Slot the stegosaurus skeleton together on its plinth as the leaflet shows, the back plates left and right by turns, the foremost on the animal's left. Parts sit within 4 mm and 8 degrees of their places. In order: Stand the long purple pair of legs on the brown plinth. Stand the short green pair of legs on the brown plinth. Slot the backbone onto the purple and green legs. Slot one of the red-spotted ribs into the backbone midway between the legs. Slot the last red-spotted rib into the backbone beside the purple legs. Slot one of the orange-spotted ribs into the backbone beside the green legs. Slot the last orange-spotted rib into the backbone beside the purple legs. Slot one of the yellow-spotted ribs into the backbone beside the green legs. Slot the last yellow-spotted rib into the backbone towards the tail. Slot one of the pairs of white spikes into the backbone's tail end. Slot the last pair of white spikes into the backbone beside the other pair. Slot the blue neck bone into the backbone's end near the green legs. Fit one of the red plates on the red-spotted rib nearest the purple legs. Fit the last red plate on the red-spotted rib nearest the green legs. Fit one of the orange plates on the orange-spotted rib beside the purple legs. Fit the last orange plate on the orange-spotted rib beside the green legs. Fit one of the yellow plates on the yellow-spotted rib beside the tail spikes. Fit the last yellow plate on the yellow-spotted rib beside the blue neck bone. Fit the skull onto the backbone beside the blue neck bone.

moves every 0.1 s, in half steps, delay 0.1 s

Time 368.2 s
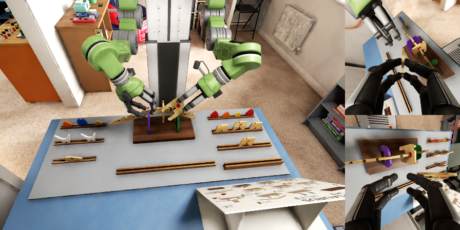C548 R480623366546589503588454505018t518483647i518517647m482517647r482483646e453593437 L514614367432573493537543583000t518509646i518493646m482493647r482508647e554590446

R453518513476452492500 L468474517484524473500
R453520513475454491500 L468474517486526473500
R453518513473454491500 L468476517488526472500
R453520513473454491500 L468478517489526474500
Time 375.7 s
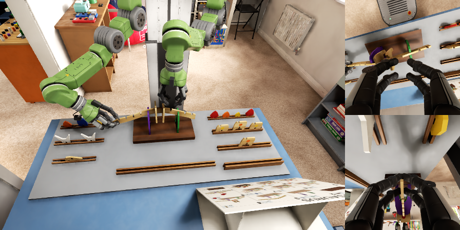C548 R442654376564576507489500599000t518494645i518504645m482507647r482491646e437591438 L507623380500600499598500481018t519517646i518483646m482483647r482517646e537584448

L581510503502538499500
L581514503500538500500
L581518503499536498500
L581518503499536498500
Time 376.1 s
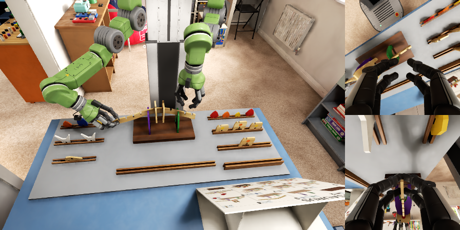C548 R442654376564576507489500599000t518495645i518504645m482507646r482492646e437591438 L523625380499600500590501456018t519517646i518483646m482483647r482517646e544588451

L581520503501538497500
L579520504502538499500
L579522504500536500500
L581524503500536500500
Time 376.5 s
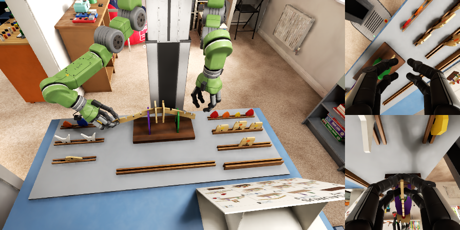C548 R442654376564576507489500599000t518495645i518504645m482507646r482492646e437591438 L539629381500600500575500433018t519517646i518483646m482483647r482517646e549593452

Rr500535476 L581524503499538498500
L580524502499538498500
L580524502499538498500
L581524503499538498500
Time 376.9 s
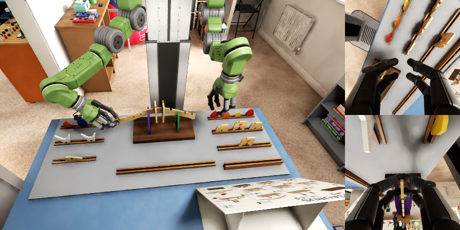C548 R442654376564576507489500599000t518495645i518504645m482507646r482492646e437591438 L556634381500600500554500416018t519517646i518483646m482483647r482517646e554599453

L579524504499536498500
L579526504500536500500
L573526503500534500500
L567526504499532498500
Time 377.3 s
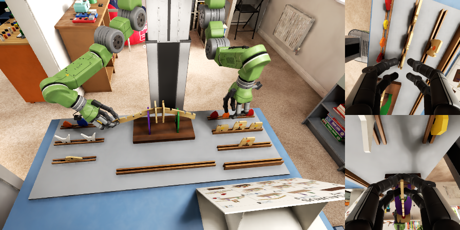C548 R442654376564576507489500599000t518495645i518504645m482507646r482492646e437591438 L572640381499600500531500405018t519517646i518483646m482483647r482517646e559605452

L551526503499524498500
L536526504499518498500
L520522503
L508518503499504498500
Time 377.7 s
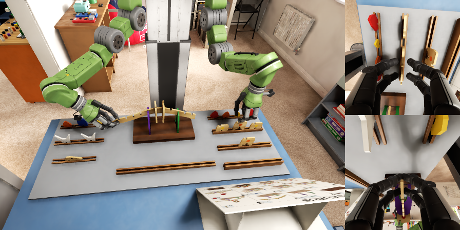C548 R442654376564576507489500599000t518495645i518504645m482507646r482492646e437591438 L583645381500600500513500401018t519517646i518483646m482483647r482517646e562609451

L501510502
L501502502
hold
hold
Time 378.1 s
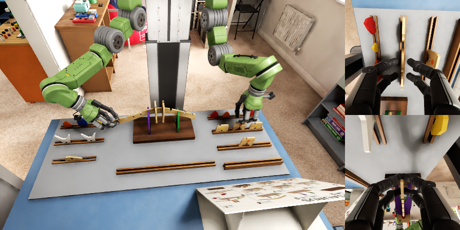C548 R442654376564576507489500599000t518495645i518504645m482507646r482492646e437591438 L584648381501600500511500401018t519517646i518483646m482483647r482517646e563611451

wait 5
L498500501
hold
hold
hold
L499506503
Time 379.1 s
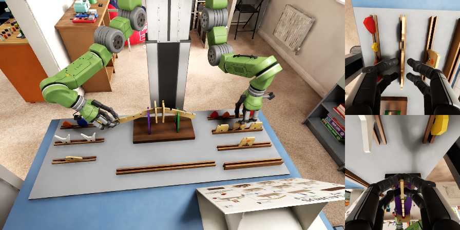C548 R442654376564576507489500599000t518495645i518504645m482507646r482492646e437591438 L584648381501600500511500401018t519517646i518483646m482483647r482517646e563611451

L497516504501500502500
L497524504
L499524503t500498500i500502500m500504499r500498500
L501520502t500495500i500504500m500506499r500495500
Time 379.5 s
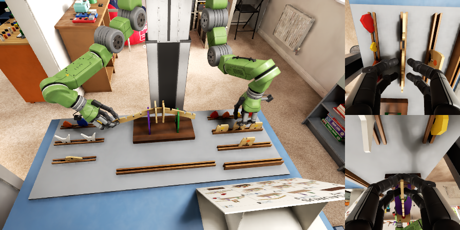C548 R442654376564576507489500599000t518495645i518504645m482507646r482492646e437591438 L584652381500600501511501401018t519517646i518483646m482483647r482517646e562612451

L501512502i500504500m500506500
L501506502t500495500i500505500m500505500r500495500
Lt500495500i500505500m500504500r500495500
Li500505500m500505500r500495500
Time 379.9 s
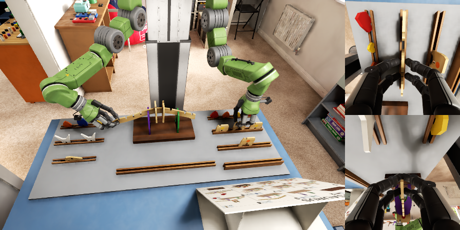C548 R442654376564576507489500599000t518495645i518504645m482507646r482492646e437591438 L584654381500600500511500401008t519511646i518488646m482490647r482512646e562614452

Lt500495500i500505500m500505500r500495500
Lt500496498i500506497m500507497r500494497
L499498503t500486492i500521489m500521488r500479488
L499488503t500477485i500533478m500534477r500467478
L501472502t500474484i500536475m500536474r500463475
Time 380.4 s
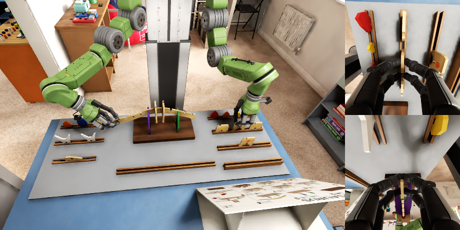C548 R442654376564576507489500599000t518495645i518504645m482507646r482492646e437591438 L584654381500600500511500401001t519508646i518491646m482492647r482509646e562614452

L497458499498498501500i500535476m500536475r500465476
L489450497498494501500
L476444492500486500500t500476485
L464442487501478502500
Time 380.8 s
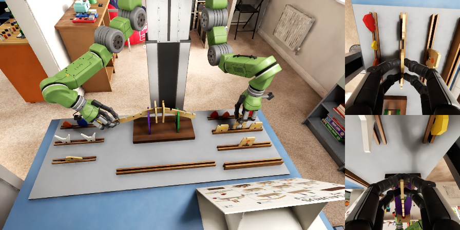C548 R442654376564576507489500599000t518495645i518504645m482507646r482492646e437591438 L583647381500600500513500401000t519507645i518492645m482493646r482508645e562610451

L451444483501470502500
L441448481501464502500
L435452479499462503500
L435456479500462504500
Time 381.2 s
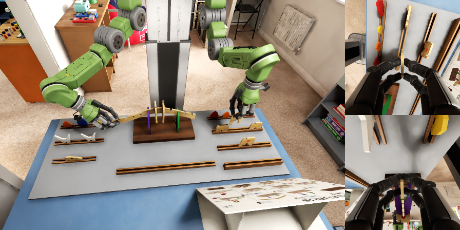C548 R442654376564576507489500599000t518495645i518504645m482507646r482492646e437591438 L571634377499600500535500406000t519507645i518492645m482493646r482508645e559599447

L434458482500460504500
L435460487502460504500
L434464489501460502500
L435466491501462502500
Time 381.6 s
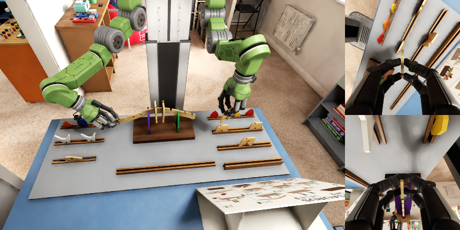C548 R442654376564576507489500599000t518495645i518504645m482507646r482492646e437590438 L559627373497600500557501418000t519507645i518492645m482493646r482508645e556592445

L433468496500462504500
L435470500500462504500
L435474505502460504500
L432478508502460504500
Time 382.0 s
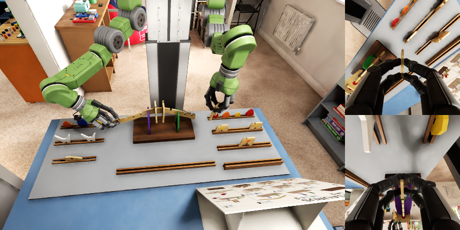C548 R442654376564576507489500599000t518495645i518504645m482507646r482492646e437591438 L545621372496600499578503437000t519507645i518492645m482493646r482508645e551585445

L431480511502462504500
Re499502498 L432484513502462504500e480472508
L432488517502460504500e480480508
L432492522502460504500e479496507
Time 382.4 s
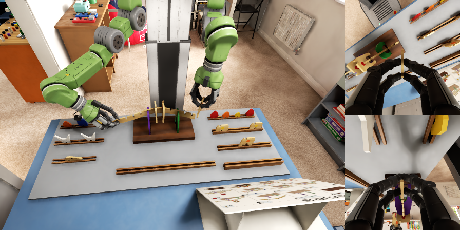C548 R442654376564576507489500599000t518495645i518504645m482507646r482492646e437591438 L531617373494600499592505461000t519507645i518492645m482493646r482508645e547579446

L431498524502462504500e479506507
L431502524502462504500e480508508
L434510525502464504500e480508510
L440518524502466504500e483508511
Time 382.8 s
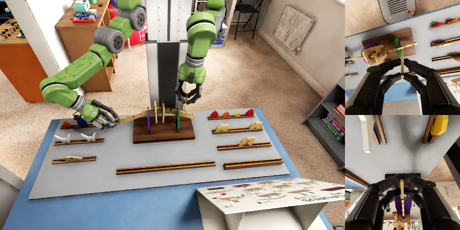C548 R442654376564576507489500599000t518495645i518504645m482507646r482492646e437591438 L516616377493600499599507488000t519507645i518492645m482493646r482508645e542579448

L453524522502472504500e488510511
L466530517502480504500e491514509
Re500494500 L480528510501488502500e495516503
L491522505e498514501
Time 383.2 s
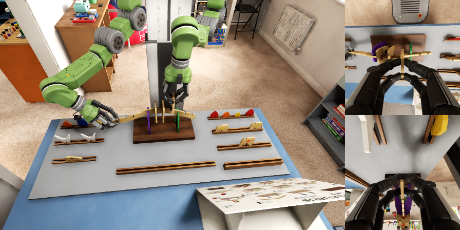C548 R442654376564576507489500599000t518495645i518504645m482507646r482492646e437591439 L505621381491600499599509509000t519507645i518492645m482493646r482508645e539581451

L499510503e500508500
Le500504500
hold
hold
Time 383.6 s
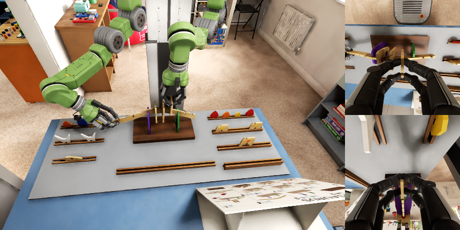C548 R442654376564576507489500599000t518495645i518504645m482507646r482492646e437591438 L504624382491600499599509511000t519507645i518492645m482493646r482508645e539583451

hold
hold
hold
hold
hold
L504500503
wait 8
L501500502501502502500
L503500501500502504500
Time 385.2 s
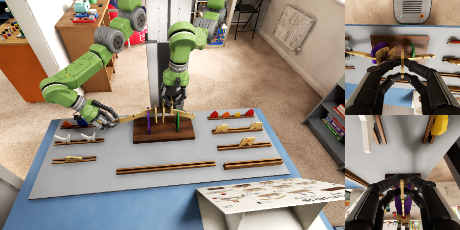C548 R442654376564576507489500599000t518495645i518504645m482507646r482492646e437591438 L504624382491600499599509511000t519507645i518492645m482493646r482508645e539583451

L503502501499502503500
L503504501
L501508502
L502512504
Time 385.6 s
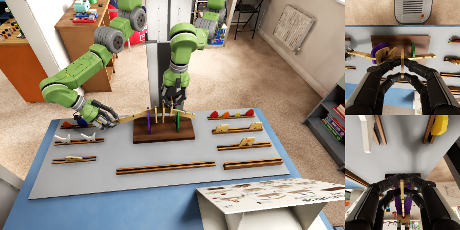C548 R442654376564576507489500599000t518495645i518504645m482507646r482492646e437591438 L504625381490599499599510509000t519507645i518492645m482493646r482508645e540584451

L502516504
L502516504
L502518504
L501514502
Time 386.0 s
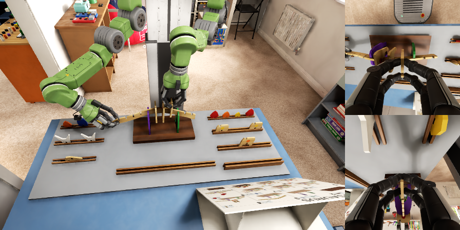C548 R442654376564576507489500599000t518495645i518504645m482507646r482492646e437591438 L504628381490599498599511509000t519507645i518492645m482493646r482508645e540585451

Rr500535477 L501512502
L502512504
L502514504
L504514503
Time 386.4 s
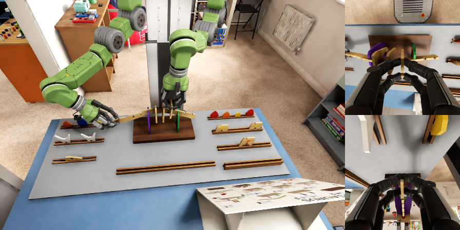C548 R442654376564576507489500599000t518495645i518504645m482507646r482492646e437591438 L504629381490599499599510509000t519507645i518492645m482493646r482508645e540586451

L504512503
L502512504
hold
hold
hold
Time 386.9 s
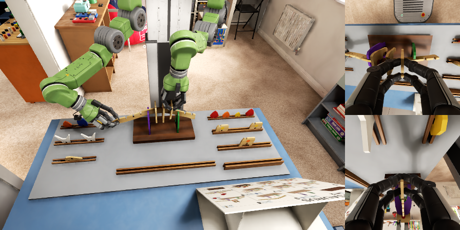C548 R442654376564576507489500599000t518495645i518504645m482507646r482492646e437591438 L504630381489599498599511509000t519507645i518492645m482493645r482508645e540587451

Lt500477486m500536474r500465477
hold
hold
L502506504
L502502504
hold
L504502503
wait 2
L502504504
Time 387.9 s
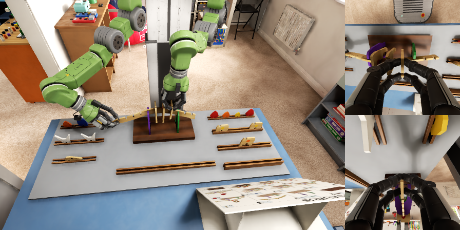C548 R442654376564576507489500599000t518495645i518504645m482507646r482492646e437591438 L505630381490599499599511509000t519507645i518492645m482493645r482508645e540586451

L499504503
hold
L499504503
hold
L502506504
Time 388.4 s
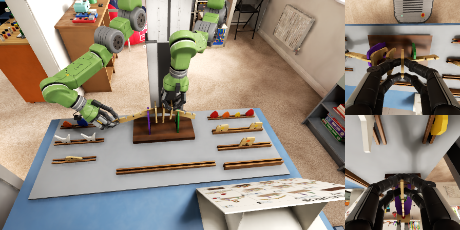C548 R442654376564576507489500599000t518495645i518504645m482507646r482492646e437591438 L504630381490599499599510509000t519507645i518492645m482493645r482508645e540586451

hold
hold
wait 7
L502506504
L502508504
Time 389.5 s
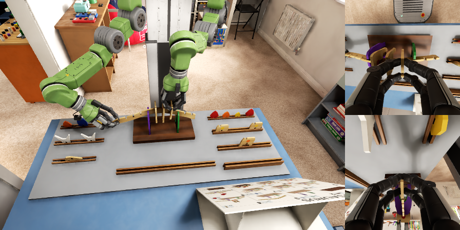C548 R442654376564576507489500599000t518495645i518504645m482507646r482492646e437591438 L504630381490599498599510509000t519507645i518492645m482493645r482508645e540587451

L502510504
L502512504
hold
hold
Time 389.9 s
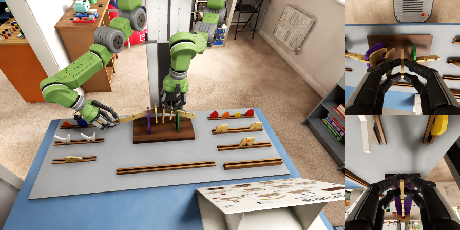C548 R442654376564576507489500599000t518495645i518504645m482507646r482492646e437591438 L504632381490599498599510509000t519507645i518492645m482493645r482508645e540587452

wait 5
L502502504t500488494i500519490m500520489r500481490
L502498504t500500499i500501500m500501500r500499500
Lt500501500i500499500m500499500r500501500
L502498504t500501500i500499500m500499500r500501500
L502496504t500501500i500499500m500499500r500501500
L502494504t500501500i500499500r500501500
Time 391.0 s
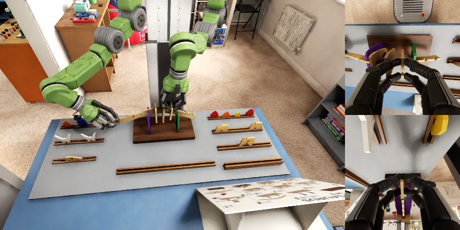C548 R442654376564576507489500599000t518495645i518504645m482507646r482492646e437591438 L504631381490599499599510509004t519510646i518490646m482490646r482510646e540587452

L502486504501500497500i500499499m500499499r500501499
L501478506502500495500t500499500i500501500m500502500r500498500
L502478508501500493500t500497501i500503501m500504501r500496501
L502482508499500494500i500502501m500503501r500497501
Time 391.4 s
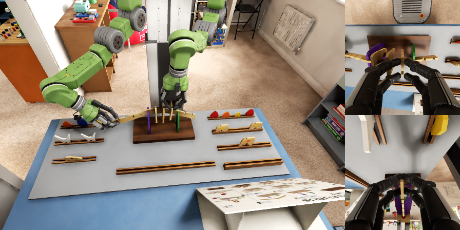C548 R442654376564576507489500599000t518495645i518504645m482507646r482492646e437591438 L504629382492600499599508509006t519510646i518489645m482490646r482511646e539585451

L501490506500500496500t500496500i500504500m500505500r500496500
Lt500496500i500505500r500495500
L502502504
L501504502t500495498i500508497m500509496r500491496
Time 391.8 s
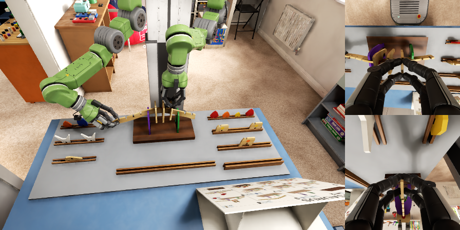C548 R442654376564576507489500599000t518495645i518504645m482507646r482492646e437591438 L505627383495600499599505509000t519506646i518492647m482494647r482508647e539584451

L501506502t500483491i500523487m500525486r500476486
L499504503t500488494i500516491m500518491r500483491
L496504502t500496499i500505498m500507498r500494498
L496506502t500498499i500504498m500506498r500496498
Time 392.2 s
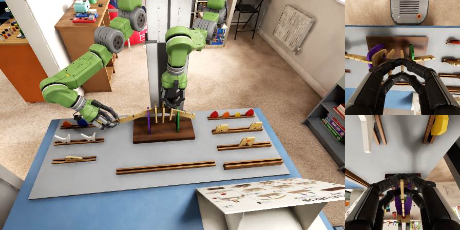C548 R442654376564576507489500599000t518495645i518504645m482507646r482492646e437591438 L504628383495600499599505509000t519505646i518494646m482495647r482505646e539584451

L499508503t500493497i500510495m500512494r500489495
Rm500463473 L502510504t500483490i500525485m500527483r500475484
L501512502t500474483i500537474m500539472r500463473
L501512502t500474483i500537474m500538472r500463473
